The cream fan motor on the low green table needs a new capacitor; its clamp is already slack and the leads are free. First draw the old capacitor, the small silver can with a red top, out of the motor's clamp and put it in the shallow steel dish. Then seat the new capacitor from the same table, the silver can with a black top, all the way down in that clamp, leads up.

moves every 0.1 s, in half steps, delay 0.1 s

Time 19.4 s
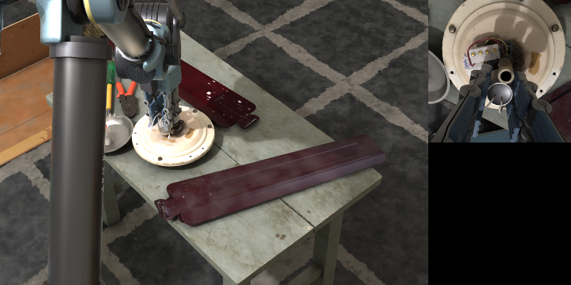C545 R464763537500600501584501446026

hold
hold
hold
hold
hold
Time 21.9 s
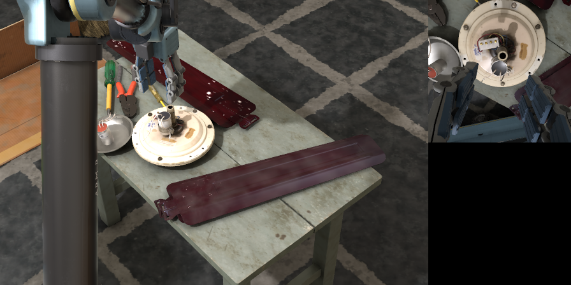C545 R465740537500600501584501446060

hold
hold
hold
hold
hold
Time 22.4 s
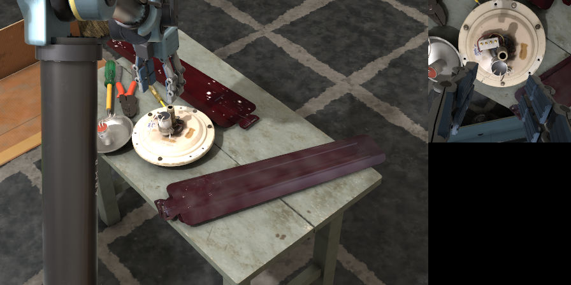C545 R465740537500600501584501446060

done
